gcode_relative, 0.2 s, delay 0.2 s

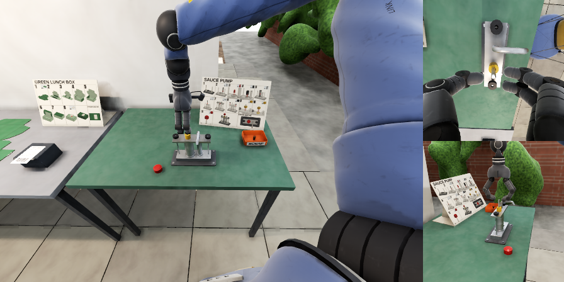R 678 -123 202, 0 0 -100, -93 36 0, 36, tips 0 -30 158, 15 28 160, -15 28 160. Camera 135 -35 608, 69 -26 -67, -36 -93 0

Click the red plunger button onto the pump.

G91 G1 X0.5 Y0.1 Z4.1 A0.0 B0.0 C0.0 S35.6
